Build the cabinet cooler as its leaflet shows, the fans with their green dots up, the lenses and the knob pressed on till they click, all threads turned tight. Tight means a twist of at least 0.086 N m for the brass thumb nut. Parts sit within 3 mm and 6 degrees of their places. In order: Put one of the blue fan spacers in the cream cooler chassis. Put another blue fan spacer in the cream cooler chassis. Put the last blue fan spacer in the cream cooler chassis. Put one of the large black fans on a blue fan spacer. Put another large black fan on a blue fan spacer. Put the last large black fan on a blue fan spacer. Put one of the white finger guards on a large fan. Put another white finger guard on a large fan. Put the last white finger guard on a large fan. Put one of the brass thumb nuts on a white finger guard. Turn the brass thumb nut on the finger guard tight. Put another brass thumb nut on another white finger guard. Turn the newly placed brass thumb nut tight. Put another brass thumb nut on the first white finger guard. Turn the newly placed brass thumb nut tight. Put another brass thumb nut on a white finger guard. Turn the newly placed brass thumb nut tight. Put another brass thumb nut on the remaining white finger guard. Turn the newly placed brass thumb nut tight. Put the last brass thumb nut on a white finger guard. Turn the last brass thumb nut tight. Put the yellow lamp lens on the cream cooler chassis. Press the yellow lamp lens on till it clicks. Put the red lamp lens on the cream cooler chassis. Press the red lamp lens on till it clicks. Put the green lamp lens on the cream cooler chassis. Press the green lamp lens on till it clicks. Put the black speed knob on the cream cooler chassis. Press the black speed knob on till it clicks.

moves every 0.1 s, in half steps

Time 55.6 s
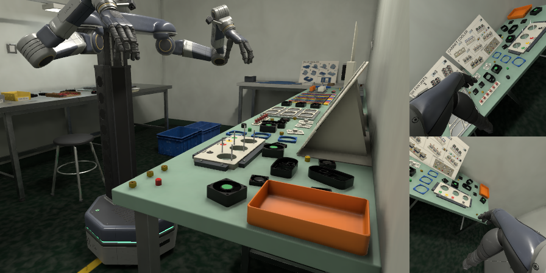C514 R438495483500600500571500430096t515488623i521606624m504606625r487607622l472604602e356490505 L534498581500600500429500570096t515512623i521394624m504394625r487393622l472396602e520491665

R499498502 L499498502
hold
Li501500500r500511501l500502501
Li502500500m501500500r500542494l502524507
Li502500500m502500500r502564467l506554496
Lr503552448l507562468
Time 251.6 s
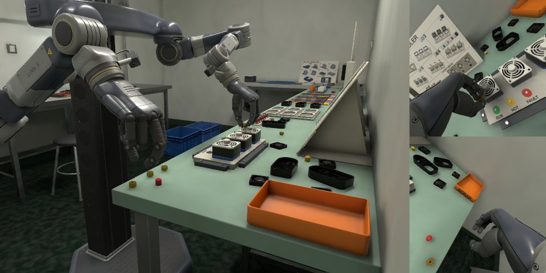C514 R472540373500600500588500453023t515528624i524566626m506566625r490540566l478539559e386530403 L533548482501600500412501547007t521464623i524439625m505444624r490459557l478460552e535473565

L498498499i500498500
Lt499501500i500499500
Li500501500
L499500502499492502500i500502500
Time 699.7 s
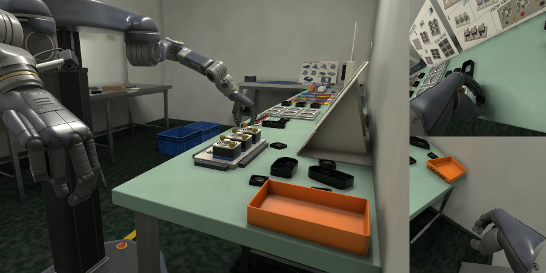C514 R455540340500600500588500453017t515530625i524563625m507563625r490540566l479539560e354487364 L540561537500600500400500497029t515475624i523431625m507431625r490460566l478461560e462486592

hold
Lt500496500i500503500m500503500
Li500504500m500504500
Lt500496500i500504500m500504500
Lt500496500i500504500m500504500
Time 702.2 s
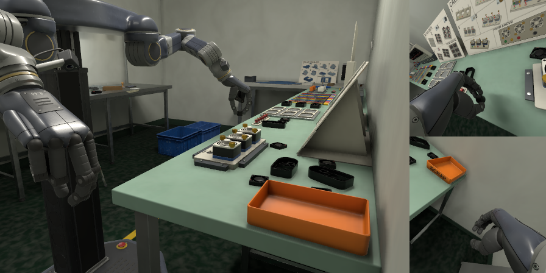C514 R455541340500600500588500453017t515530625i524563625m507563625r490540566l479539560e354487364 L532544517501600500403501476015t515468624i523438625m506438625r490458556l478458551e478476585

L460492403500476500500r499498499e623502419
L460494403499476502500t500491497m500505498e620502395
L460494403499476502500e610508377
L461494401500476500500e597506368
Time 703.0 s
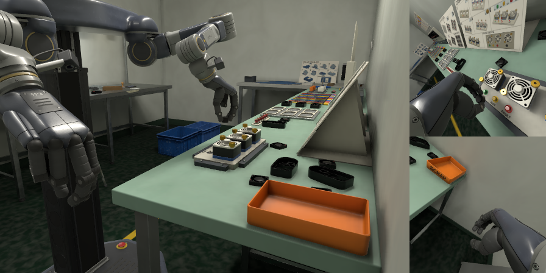C514 R455541340500600500588500453017t515530625i524563625m507563625r490540566l479539560e354487364 L515541473501600501418501443015t515468624i523438625m506438625r489457556l478458551e515469530

L460492403499476502500e499480366
L461494404499476502500e489492374
L461496404500478500500e479496382
L462504409500480500500e470498390
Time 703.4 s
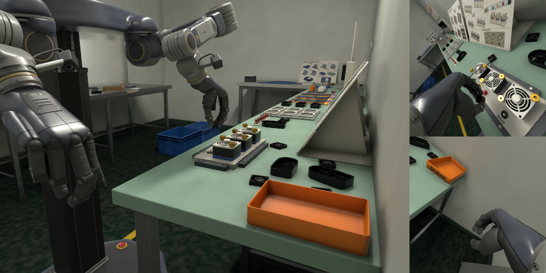C514 R455541340500600500588500453017t515530625i524563625m507563625r490540566l479539560e354487364 L506541451500600501429501429015t515468624i523438625m506438625r489457556l478458551e513466502

L471514432498484499500e471498418
L480526458497486501500e478502444
L492544483497486501500e490518464
L499556497497488501500e500532478
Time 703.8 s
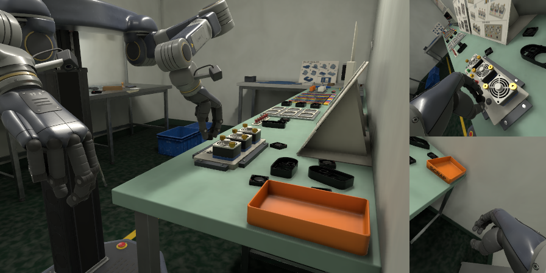C514 R455541340500600500588500453017t515530625i524563625m507563625r490540566l479539560e354486364 L503549442501600500438501421015t515468624i523438625m506438625r489457556l478458551e508468488

L501542503500492500500
L499520502500496500500
L499506502
L498502503
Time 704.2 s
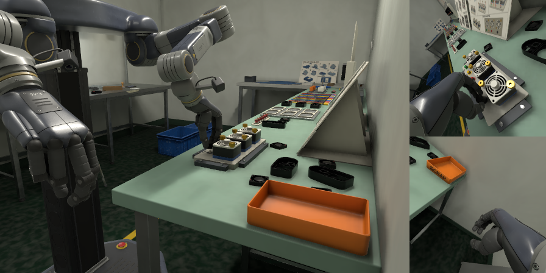C514 R455541340500600500588500453017t515530625i524563625m507563625r490540566l479539560e354487364 L503553442500600500440501420015t515468624i523438625m506438625r489457556l478458551e509472486

hold
hold
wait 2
L501504503
L502510504
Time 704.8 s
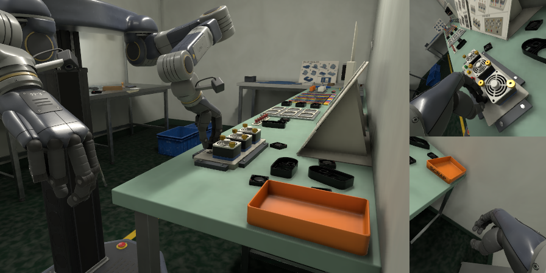C514 R455541340500600500588500453017t515530625i524563625m507563625r490540566l479539560e354487364 L503554442500600500440500420015t515468624i523438625m506438625r489457556l478458551e509472486

L502512504
L501510503497500501500
L499506502
L499504502
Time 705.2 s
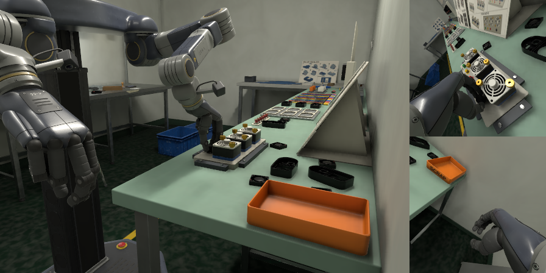C514 R455541340500600500588500453017t515530625i524563625m507563625r490540566l479539560e354487364 L504556442500600499440499420015t514468624i523438625m506438625r489457556l478458551e509473486

hold
hold
Lt500492498i500506498
hold
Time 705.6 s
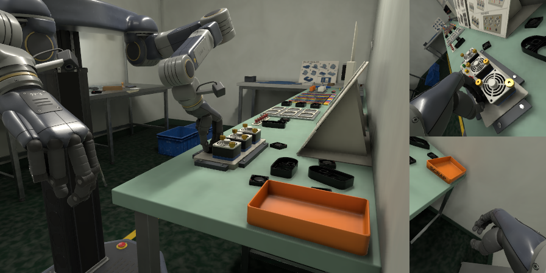C514 R455541340500600500588500453017t515530625i524563625m507563625r490540566l479539560e354487364 L504556442500600499440499420015t514468624i524438625m506438625r489457556l478458551e509473486

hold
L499498504
hold
hold
Lt500493498i499503499m500503499
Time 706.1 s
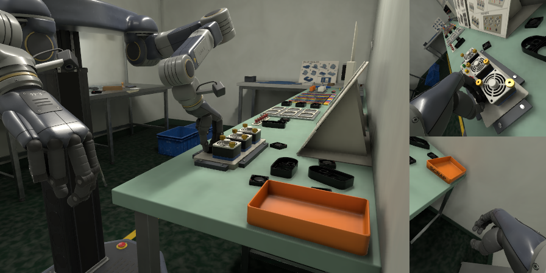C514 R455541340500600500588500453017t515530625i524563625m507563625r490540566l479539560e354487364 L504556443500600499440499420015t514469624i524439625m506439625r489457556l478458551e509473486

Lt500498500i500501500m500501500
Lt500501500i500499500m500499500
Lt500502500i500498500m500498500
Lt500503500i500497500m500497500
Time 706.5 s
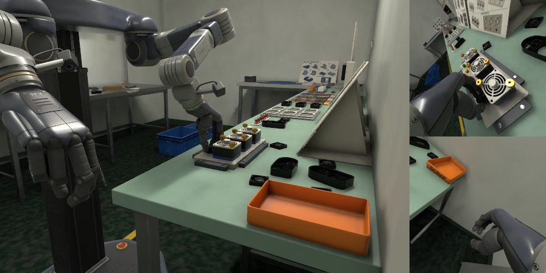C514 R455541340500600500588500453017t515530625i524563625m507563625r490540566l479539560e354487364 L504556443500600499440499420018t514471624i524438625m506437625r489457556l478458551e509473486

hold
Li500497500m500497500r500501501l500501501
Ll500500503
L499496502r500502506l500501504
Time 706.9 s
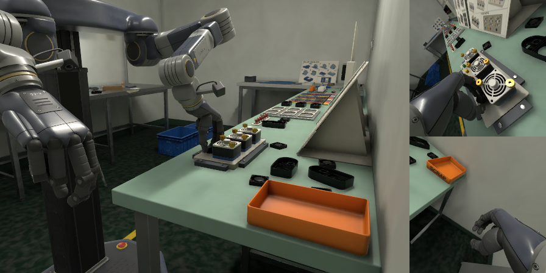C514 R455541340500600500588500453017t515530625i524563625m507563625r490540566l479539560e354487364 L503556443500600499440499420024t514473624i524434625m506434625r490458557l478459553e509473486

L501484503r500501504l501503504
L501474503i499499500r500502507l501502505
L501480503
Lt501500500r500501504
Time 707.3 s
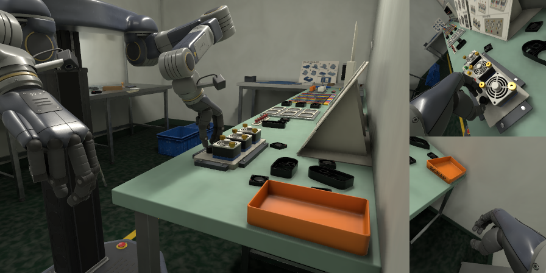C514 R455541340500600500588500453017t515530625i524563625m507563625r490540566l479539560e354487364 L504552443500600499440499420024t514473624i523433625m506433625r490460564l478461558e509471487

Ll501500502
Lt501496500i500503500m500504500r500500502
Lt500495500i500504500m500505500
Lm500505500
Lt500496500i500504500m500505500
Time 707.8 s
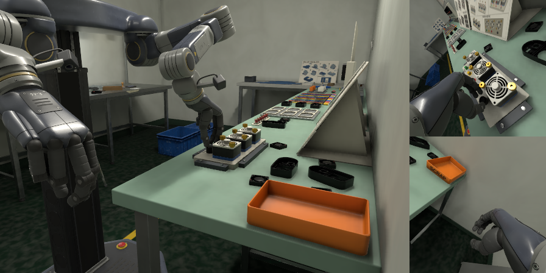C514 R455541340500600500588500453017t515530625i524563625m507563625r490540566l479539560e354487364 L504552443500600499440499420016t515469624i523437625m506438625r490460566l479461560e509471487

Lt500496500i500504500m500505500
Lt500496500i500504500m500505500
Lt500496500i500504500m500505500
Lt500496500i500504500m500505500
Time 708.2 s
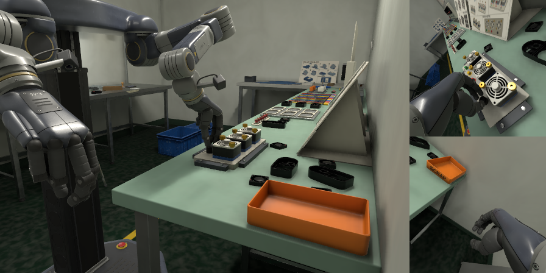C514 R455541340500600500588500453017t515530625i524563625m507563625r490540566l479539560e354487364 L504552443500600499440499420007t515464624i523441625m506444625r490460566l479461560e509471487

Lt500496500i500504500m500505500
Lt500496500i500505500m500504500
Lt500496500i500505500
L499504502t500496500i500505500
